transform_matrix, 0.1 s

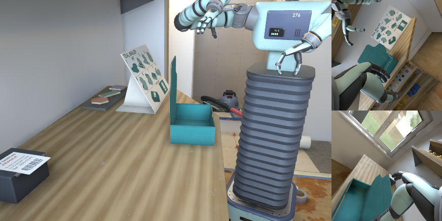R 499 -234 342, 17 -1 -98, 98 -7 17, 81, tips 13 -31 89, 18 110 90, 3 110 91. L 406 55 221, 17 0 -98, -33 94 -6, 36, tips 13 -15 105, 18 -64 105, 4 -64 105. Base. Camera 1445 104 416, -82 -45 -35, -48 88 0
right matrix: 0.075 0.982 0.174 0.499 0.997 -0.074 -0.013 -0.234 0.000 0.174 -0.985 0.342; gripper: 0.081; thumb: 0.013 -0.031 0.089; index: 0.018 0.110 0.090; middle: 0.003 0.110 0.091
left matrix: -0.926 -0.334 0.175 0.406 -0.339 0.941 0.002 0.055 -0.165 -0.058 -0.985 0.221; gripper: 0.036; thumb: 0.013 -0.015 0.105; index: 0.018 -0.064 0.105; middle: 0.004 -0.064 0.105
base: 0.000 0.000 0.000

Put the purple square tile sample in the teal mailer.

right matrix: 0.073 0.982 0.173 0.500 0.997 -0.072 -0.013 -0.233 0.000 0.174 -0.985 0.341; index: 0.018 0.109 0.090; middle: 0.004 0.110 0.091
left matrix: -0.926 -0.334 0.173 0.408 -0.339 0.941 0.003 0.056 -0.164 -0.055 -0.985 0.221; thumb: 0.013 -0.014 0.105; index: 0.018 -0.064 0.106
base: -0.032 -0.052 0.110
